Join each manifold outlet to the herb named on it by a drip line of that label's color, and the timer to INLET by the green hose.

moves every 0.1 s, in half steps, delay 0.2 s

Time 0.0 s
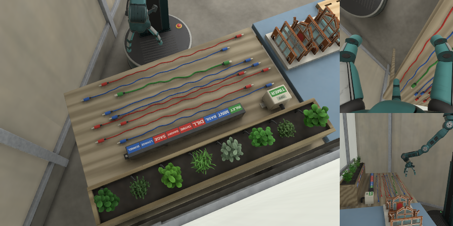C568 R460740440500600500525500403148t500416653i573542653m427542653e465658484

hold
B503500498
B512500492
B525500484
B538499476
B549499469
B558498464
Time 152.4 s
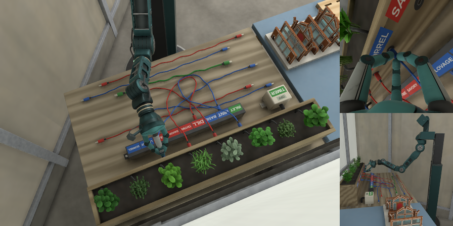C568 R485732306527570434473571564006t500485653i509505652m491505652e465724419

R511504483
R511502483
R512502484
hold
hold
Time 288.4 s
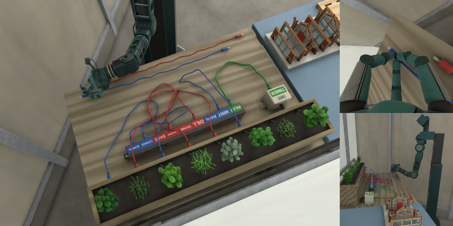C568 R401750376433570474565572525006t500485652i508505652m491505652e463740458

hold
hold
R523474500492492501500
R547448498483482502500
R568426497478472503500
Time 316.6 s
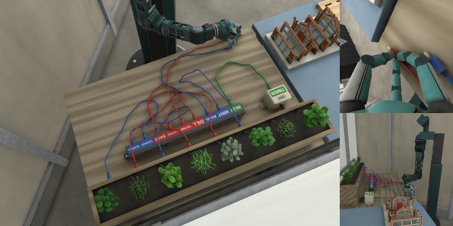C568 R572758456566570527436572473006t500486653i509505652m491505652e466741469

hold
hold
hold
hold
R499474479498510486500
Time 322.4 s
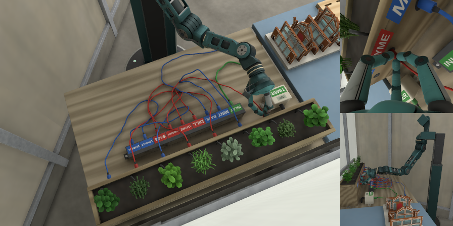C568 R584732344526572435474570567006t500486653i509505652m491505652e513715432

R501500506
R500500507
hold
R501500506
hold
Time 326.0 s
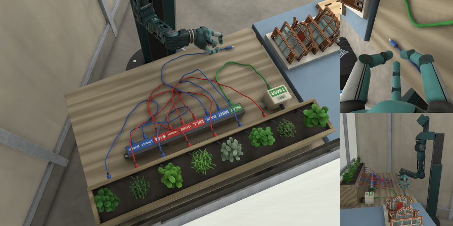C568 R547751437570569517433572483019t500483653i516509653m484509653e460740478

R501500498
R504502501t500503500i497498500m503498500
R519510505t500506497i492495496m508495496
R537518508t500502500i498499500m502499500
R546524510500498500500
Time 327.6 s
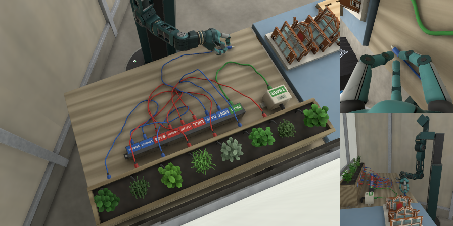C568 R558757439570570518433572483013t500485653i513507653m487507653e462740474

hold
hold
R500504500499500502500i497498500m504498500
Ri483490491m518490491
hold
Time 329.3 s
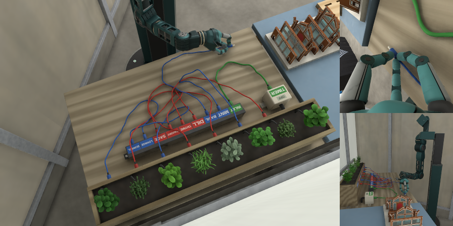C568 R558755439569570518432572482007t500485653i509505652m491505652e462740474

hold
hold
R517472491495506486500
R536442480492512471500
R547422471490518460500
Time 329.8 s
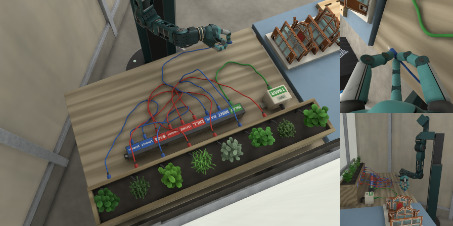C568 R557749439569570518432572482007t500485653i509505652m491505652e463740473

R552420464494524458500
R555432451499530459500
R555448434505536464500
R553472420510542470500
R550488415514546478500
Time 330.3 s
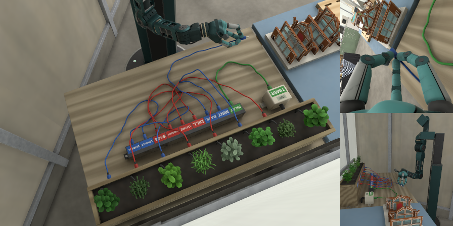C568 R567733432587549503452587487007t500485653i509505652m491505652e464740471

R548498411515548487500
R546498410517550491500
R543498417516546495500
R541500426517542498500
R540496428516540499500
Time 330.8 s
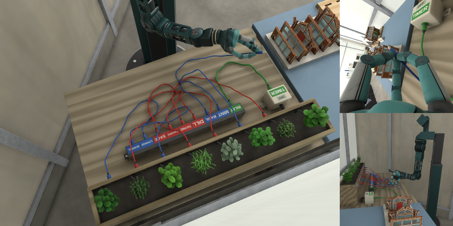C568 R582727408590531469472595514007t500485653i509505652m491505652e472740465

R540496428516542499500
R543496420518544503500
R548496414521546509500
R552500409525544514500
R549506409525542519500
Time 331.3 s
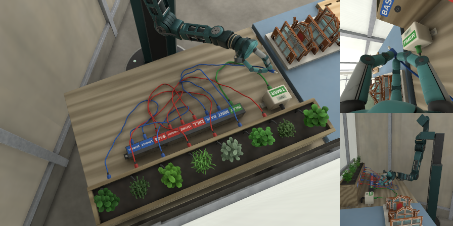C568 R592727388574537444481591536007t500485653i509505652m491505652e489736457

R543512417526534525500
R536516427524528528500
R528518441519520525500
R521516456512512517500
R511510476506504509500
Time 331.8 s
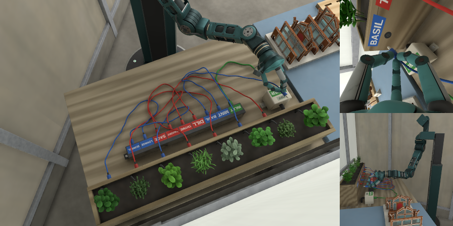C568 R603730366544561434482578561007t500485653i509505652m491505652e516719444

R503502490
R498500499500500500500
hold
hold
R500500493503502502500
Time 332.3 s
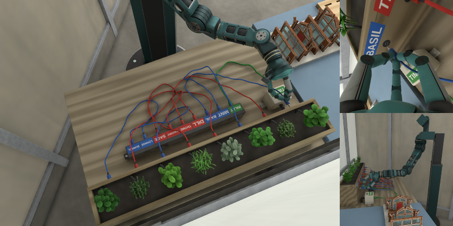C568 R606732360535568436479572566007t500485653i509505652m491505652e523710439

R504500485506506502500
R506498482
R507500485
R505500486
R505500486
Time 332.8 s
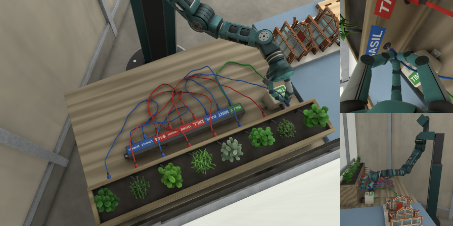C568 R606732358533570437481571568007t500485653i509505652m491505652e526707438

R504498488
hold
R502500491500500500500
hold
hold
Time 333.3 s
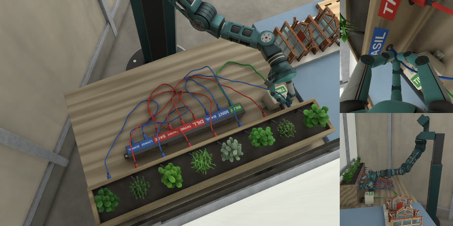C568 R607732356533570437480570568007t500485653i509505652m491505652e527704436

R501500486
R503500480
R503498477
R501496473
R500500470
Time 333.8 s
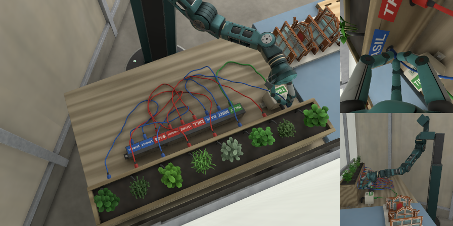C568 R608732355533571437480570569007t500485653i509505651m491505651e528703435

R500502467
R501502468
R500500477
R497498490
R499498502
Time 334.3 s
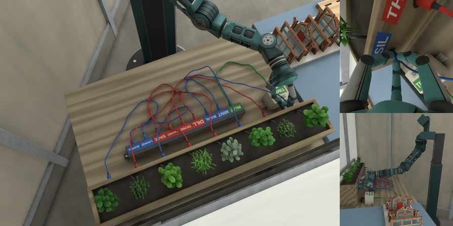C568 R608732353533571438480570569007t500485653i509505651m491505651e529700434

R498498506
R497498508
hold
R498500506
hold
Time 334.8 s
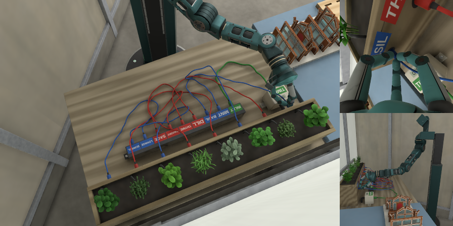C568 R608732354533570437481570569007t500485653i508505651m491505652e527703435

hold
hold
R503500500t500499500i506504502m495503501
R505498494t500494500i513507502m488507501
R504494495t500492500i516510501m484509501
R498490503m489506500
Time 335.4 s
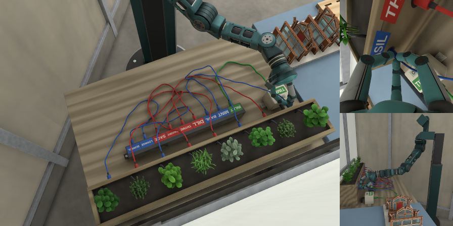C568 R608732354533570437481571568006t500485653i508505651m492505652e528703435

R490478520i504502500m496502500
R482466537498500499500i499499500m501500500
R474456558496496492500
R467456576493492482500
R458458591489486472500
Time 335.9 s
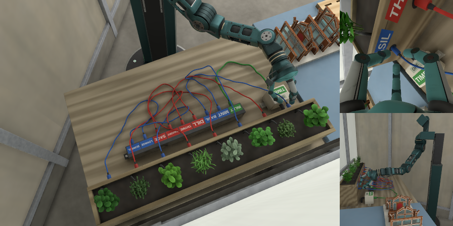C568 R607728357533570437481571568032t500477653i522513653m479512652e526706437

R454458600485482463500
R450458605482482458500
R454460603483482459500
R460466592485484466500
R465468582488488473500
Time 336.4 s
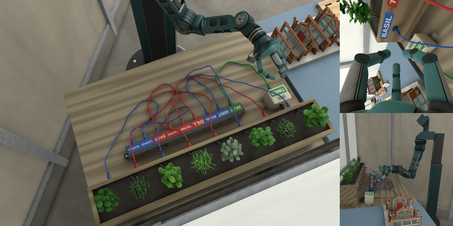C568 R597716380557552436492581559030t500477653i520512652m480512652e507727452

R473474568492492481500
R479478554494494488500
R487488530498498493500
hold
R500500500
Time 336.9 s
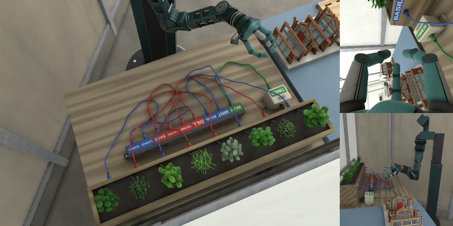C568 R588708400572532438505586551030t500477653i520512652m480512652e492736462

hold
hold
hold
hold
hold
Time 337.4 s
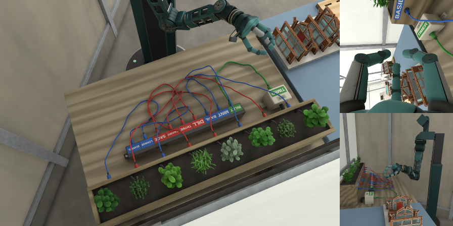C568 R588707401572531438506586551030t500477653i520512652m480512652e492736462

hold
hold
hold
hold
hold
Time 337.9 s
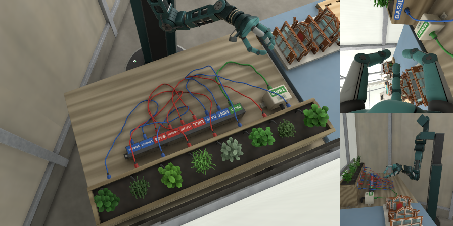C568 R588707401572531438506586551030t500477653i520512652m480512652e492736462

done
